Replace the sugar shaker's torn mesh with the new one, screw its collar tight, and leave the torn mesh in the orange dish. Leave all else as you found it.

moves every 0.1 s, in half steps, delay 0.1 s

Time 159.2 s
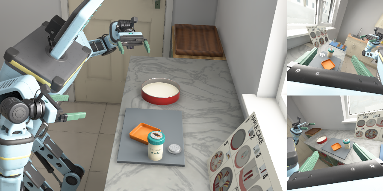C531 R447676525575529559560506421110e396734475 L499675638527517405404496472110e454714742

hold
R500494500 L500494500
R498480501e484480498 L498480501e497478502
R496466501499500498500e477464501 L497464502499500498500e492460503
R497454499e478452500 L497450499e493446504
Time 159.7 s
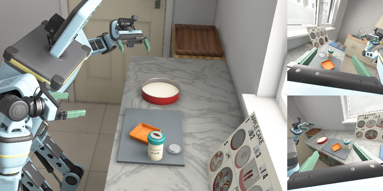C531 R447672525575529559560506421110e395732474 L498671638527517405404496472110e454712742

R498444501e479442495 L497444499e498438504
R498446501500500500500e482444498 L498446501502500499500e495442503
R498452501e485452503 L498452501e494448502
R500458500e486458507 L500456500499500498500e493454500
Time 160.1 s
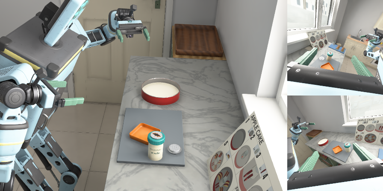C531 R446660525575528559561505421110e390719473 L498659638527517405404497472110e453699743

R500458500e484458508 L500458500e492456498
R502462499e482460510 L502462499501500502500e492456498
R503472498e478470515 L503474498e489460498
R506492498501500502500e478486515 L506494498499500503500e487476499
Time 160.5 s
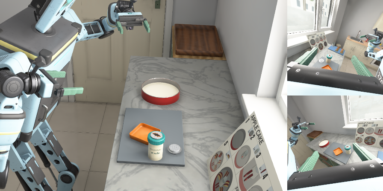C531 R446651525575528560561505421110e387709475 L498650638527517405404497472110e451689742

R506504498e486496507 L506506498499500503500e493492500
Re496500501
hold
R497494499500502500500
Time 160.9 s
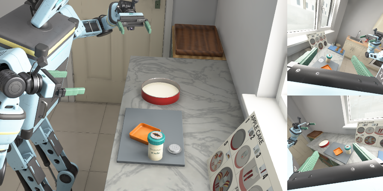C531 R447652525575529560561506421110e384708477 L499651638526517405404495472110e449686742

hold
R508506504504504509490 L503506493500500500490
R524520510515508526500 L507522481502504499500
R543536517525516544500 L513540465502506499500
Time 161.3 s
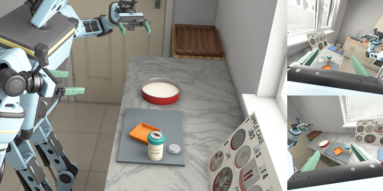C531 R448653525575532559558512420100e383707476 L499652637526517405404496473100e450686742

R558548521528526556500 L519556453500508500500
R560552525528528559500 L520560451500508500500
R551544521521526546500 L515550458502506499500
R539534515514522534500e498424479 L511538466501506497500
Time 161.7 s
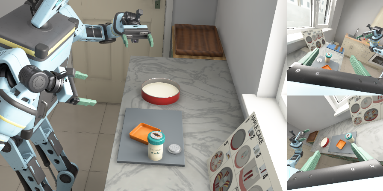C531 R461663530568550554531547418100e378692470 L503664627520518404402496478100e455694735

R532530512513520530500e522452490 L510536472502506499500
R532530512512518528500e547484498 L510536472500504500500
R535530513509518528500e567508503 L513534472500504500500
R546538517512526535500 L516546463502506499500
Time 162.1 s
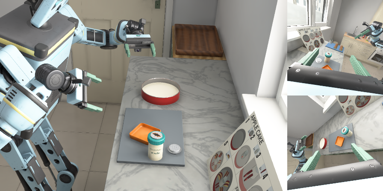C531 R468670533563560549506559420100e383681467 L505672620517518403402497482100e459700729

R560550525514536546500 L520560451502508499500
R569560528514544553500 L524570443502510499500
R579570531513556562500 L527582433502512499500
R584576535511566563500 L530590427501512497500
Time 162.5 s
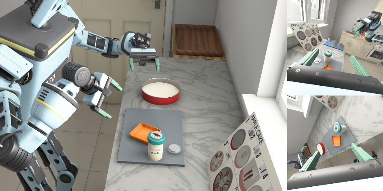C531 R482681539550577540461561431100e407685472 L510687609510519402401498489100e463709719

R588578537507572560500 L530594422502512499500
R590578536501576559500 L530596422502512499500
R588576534495578554500e604484587 L531594424502512499500
R584572532492580549500e589454578 L530590427502512499500
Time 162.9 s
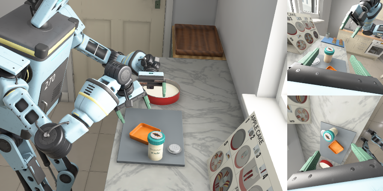C531 R502698547526594521410532470100e435686488 L517708592500520402400499500100e467719702

R576564526490582538500e573446576 L526580434501510497500
R568554522489580529500e564468585 L524572443501508497500
R551542519490570521500 L519556456503508498500
R533532514493554514500 L511540471
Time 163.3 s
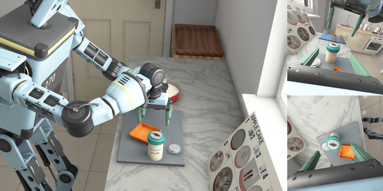C531 R518711553505600503404504527100e452677507 L522726578492520402400500508100e469723683

R518514505496532508500 L507514486
R506506501499512503500 L501506494500500500500
hold
hold
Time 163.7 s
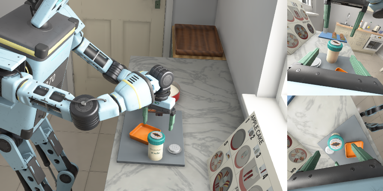C531 R521714555499600500411500546100e457677516 L523730575491521403400500510100e470723678

hold
R499514503 L499512488
R497528502 L497526471
R496546501 L495538450
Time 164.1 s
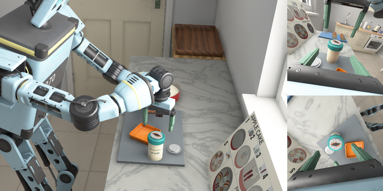C531 R521716555500600500411500546100e457677516 L523732573491521403400500509100e470723677

R497554499 L496544433
R498552501 L494540427
R498544501 L495530431
R500534500 L494520448
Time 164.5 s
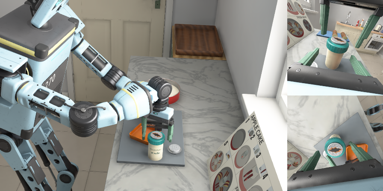C531 R520727555500600500411500546100e455683515 L522740559490521403400500510100e469724664

R500524500 L495510465
R498512501 L498504482
hold
L501502502
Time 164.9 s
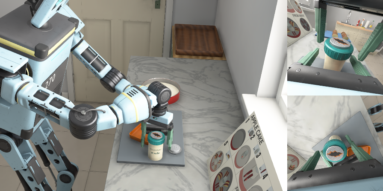C531 R520732555500600500411500546100e455686515 L521743552491521403400500510100e469722656

R500500500500500500460 L501500502500500500460
R500500500500500500460 L500500500500500500460
R500500500500500500468 L500500500500500500460
L500500500500500500467
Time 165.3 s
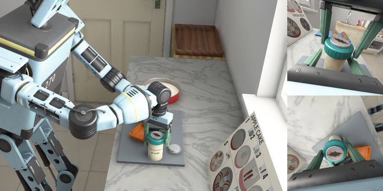C531 R520732555500600500411500546070e455686515 L521743552491521403400500510074e469722656

hold
hold
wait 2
R498500501500476500500
R498500501500446500500
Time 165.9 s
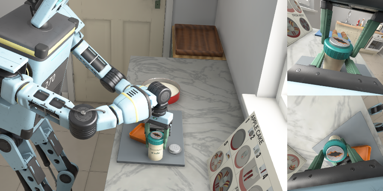C531 R520732555500600500411500546069e455686515 L521743552490521403400500510059e469722656

R498500501499414503500
R499500498499394503500
R499500498499388503500
R498500497499388503500
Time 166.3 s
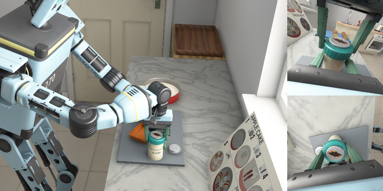C531 R521732556500600500400500491069e455684515 L521743552491521403400500509058e469722656

R496500498499388503500
R496500498499388503500
R496500498499390503500
R498500497499390503500
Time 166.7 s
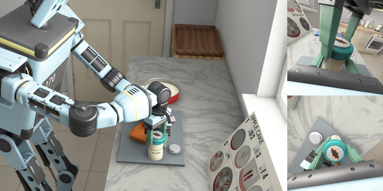C531 R521732556501600500440501420069e455682514 L521743552490521403400500510058e469722656

R498500497498388504500
R498500497498388504500
R498498497498390504500
R497498495498390504500
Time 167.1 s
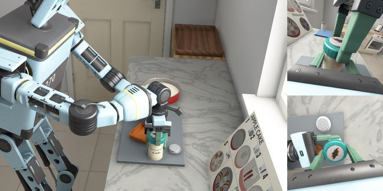C531 R521732556501600501519500402069e455680513 L521743552490521403400499510058e469722656

R497500495498390504500
R497500495498388504500
R498498497498388504500
R498498497497390502500
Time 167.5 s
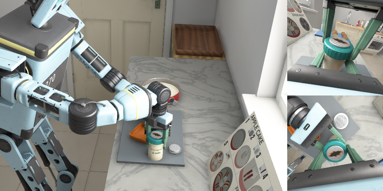C531 R521731556501600501586500449069e455678513 L521743552490520403400499510058e469722656

R498498497497390502500
R497500495497388502500
R498500494497388502500
R499500496497390502500
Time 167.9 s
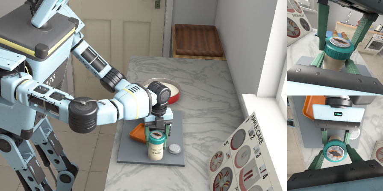C531 R520731556501600502596499529069e455677512 L521743552491520403400500510058e469722656

R499498496497390502500
R499498496496388501500
R499498496496390501500
R499498496497394502500
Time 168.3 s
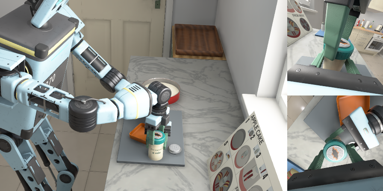C531 R520731556500600502542498591069e455675513 L521743552491520403400500510058e469722656

R499500496497410502500
R499500496497432499512
R499500496497462499500
hold
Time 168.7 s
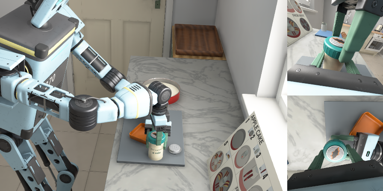C531 R520731556500600501477499597073e455674513 L521743552491521403400500510058e469722656

hold
R501498502498504501500
R500498500500524500500
R500500500500550500500
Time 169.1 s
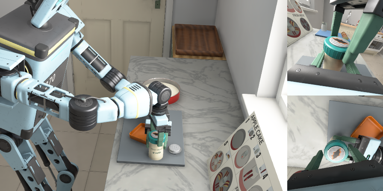C531 R520731555500600500473500596081e456674513 L521743552491521403400500509058e469722656

R500500500500580500500
R498500501499600498500
R500500500499608498500
R500502500500610500500
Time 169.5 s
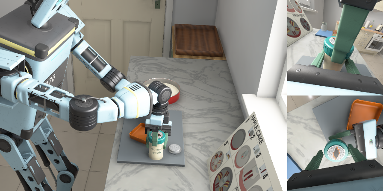C531 R520731555500600500528500596081e456675513 L521743552491521403400500510058e469722656

R500500500500610500500
R500500500499608498500
R500500500499608498500
R498500501501610497500
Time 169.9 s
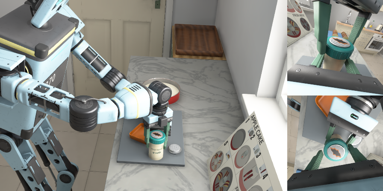C531 R520731555499600500590501543081e456676513 L521743552491521403400500510058e469722656

R500500500501610497500
R500500500500610500500
R500500500500610500500
R500500500499610498500
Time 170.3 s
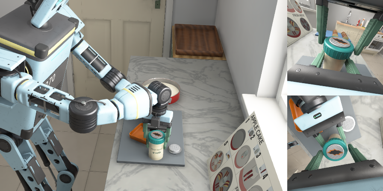C531 R520731555500600500593500462081e455677513 L521743552491521403400500510058e469722656

R500500500499608498500
R498500501500608500500
R500500500500610500500
R500500500499610498500
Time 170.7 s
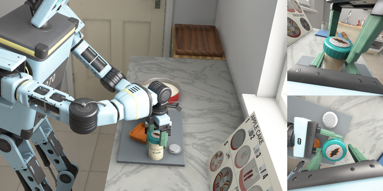C531 R520731555499600500534500406081e455679514 L521743552491521403400500510058e469722656

R500500500499610498500
R500500500499610498500
R500500500499610498500
R498500501499608498500
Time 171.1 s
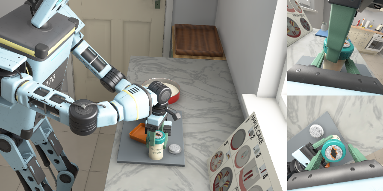C531 R520731555500600500452500412081e455680514 L521743552491521403400500509058e469722656

R498500501500608500500
R500500500500608500500
R500502500499610498500
R501500502499606498500
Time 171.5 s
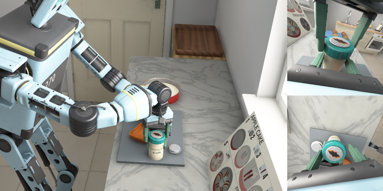C531 R520731555499600500403499476081e455682514 L521743552491521403400500510058e469722656

R500500500500588500500
R500500500500566500500
R500500500500536500500
R500500500500512500500
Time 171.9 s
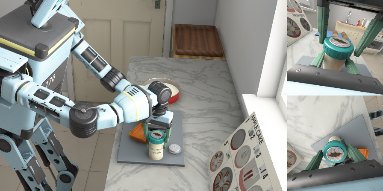C531 R520731555499600500409499541081e455684515 L521743552491521403400500509058e469722656

hold
R500500500500498500477
hold
hold
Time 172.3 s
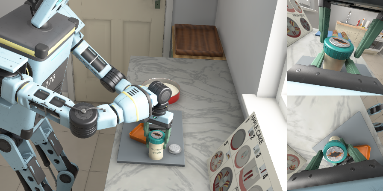C531 R520731555499600500411499546081e455684515 L521743552491521403400500510058e469722656

hold
hold
hold
R498500501500476500500
R498500501500446500500
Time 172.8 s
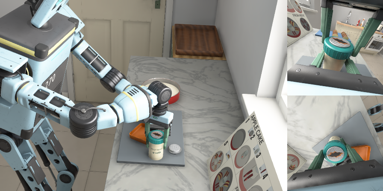C531 R520731555499600500411499546069e455684515 L521743552491521403400500510058e469722656

R498500501500418500500
R498498501501400502500
R498498501501392502500
R498498501502388503500
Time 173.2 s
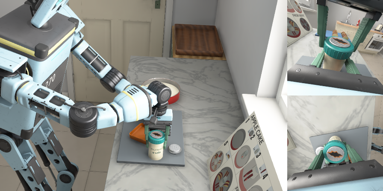C531 R521731555500600499400500491069e455683514 L521743552491521403400500510058e469722656

R497498502502388503500
R496498501501390504500
R496498501501388504500
R496500501501388504500
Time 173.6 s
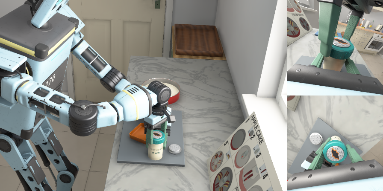C531 R521731555501600500440500420069e455680514 L521743552490521403400500510058e469722656

R494500499501390504500
R494500499499390506500
R493500497499388506500
R495500496497388507500
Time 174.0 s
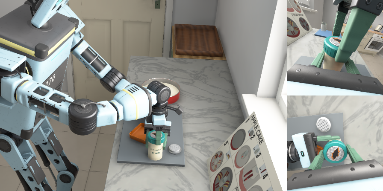C531 R521731556502600501519500402069e455679513 L521743552490521403400499510058e469722656

R495498496497390507500
R496498493496390505500
R496500493498390504500
R496500493496390505500
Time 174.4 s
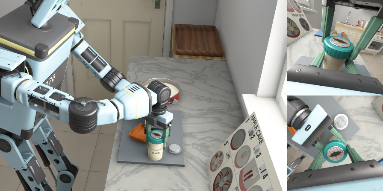C531 R521731556501600501586500449069e455677513 L521742552490520403400499510058e469722656

R497500492495390503500
R497500492495390503500
R499500491495390503500
R499500491497390502500
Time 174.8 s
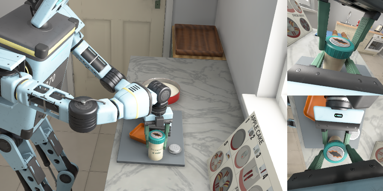C531 R520731556501600502596499529069e455676513 L521743552491520403400500509058e469722655

R500500493496390501500
R500498493496390501500
R500498493496390501500
R501500494496394501500
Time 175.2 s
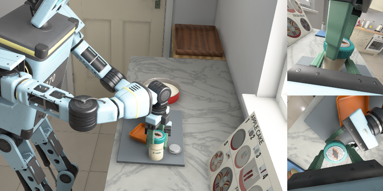C531 R520731556500600502542498591069e455675513 L521743552491520402400500509058e469722656

R501500494497410499500
R501500494497432499512
R502498496497462499500
hold
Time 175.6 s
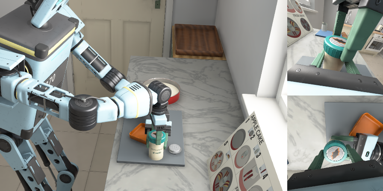C531 R520731556499600501476499597069e456674513 L521743552491521403400500509058e469722656

R500500500
R500500500500504500500
R500500500500526500500
R500500500499552498500
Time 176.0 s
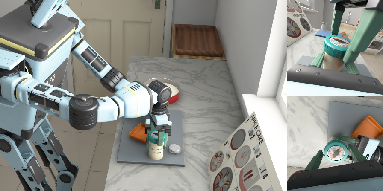C531 R520730555500600500472499596081e456674513 L521743552491521403400500509058e469722656

R500500500499580498500
R500500500500600500500
R499500498500608500500
R500500500500608500500
